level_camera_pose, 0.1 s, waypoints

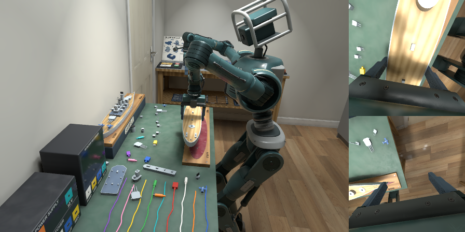R 95 425 1633, 1 100 0, 13 0 99, 110. L 109 555 1192, -1 100 1, 100 1 -9, 94. Base. Camera 655, 1 42 91, 100 -3 0
R524606658501600500513500599110 L527639548499600501600501491094 B500500500

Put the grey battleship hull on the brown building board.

R524607658501600499513501599110 L536644549500600500599500489089
